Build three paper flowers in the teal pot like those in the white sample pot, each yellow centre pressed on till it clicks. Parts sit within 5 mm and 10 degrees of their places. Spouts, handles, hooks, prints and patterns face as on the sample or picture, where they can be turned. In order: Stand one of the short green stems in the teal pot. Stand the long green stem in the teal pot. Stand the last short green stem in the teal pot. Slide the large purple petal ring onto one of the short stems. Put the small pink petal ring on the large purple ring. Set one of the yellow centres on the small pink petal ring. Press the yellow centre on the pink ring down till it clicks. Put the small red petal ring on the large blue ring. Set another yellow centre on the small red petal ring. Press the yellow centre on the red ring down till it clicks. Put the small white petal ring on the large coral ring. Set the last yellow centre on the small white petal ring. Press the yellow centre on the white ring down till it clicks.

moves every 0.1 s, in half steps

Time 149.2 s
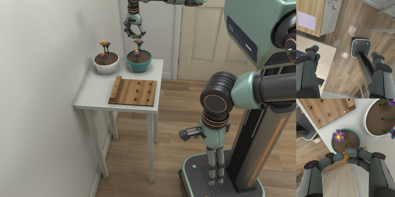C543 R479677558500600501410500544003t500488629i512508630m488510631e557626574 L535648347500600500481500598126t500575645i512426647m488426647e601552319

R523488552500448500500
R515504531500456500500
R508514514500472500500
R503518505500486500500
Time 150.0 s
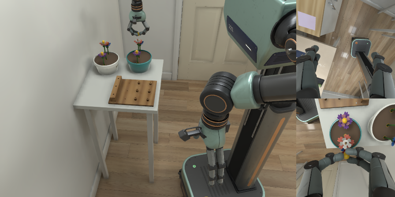C543 R482679566500600501401500512003t500488629i512508630m488510631e561616581 L535648347500600500481500598126t500575645i512426647m488426647e600552319

hold
hold
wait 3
R504498500
hold
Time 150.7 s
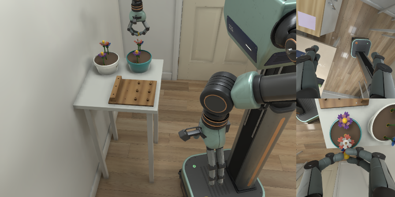C543 R483679566500600501401500512003t500488629i512508630m488510631e561615581 L535648346500600500481500598126t500575645i512426647m488426647e600552319

hold
hold
R501502487
R500506474
R500512474
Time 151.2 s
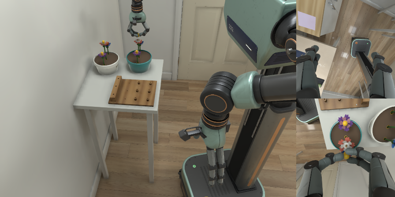C543 R482680563500600500401500512003t500488629i512508630m488510631e560619579 L535648347500600500481500598126t500575645i512426647m488426647e600552319

R501512483
R502510492
hold
R503498501
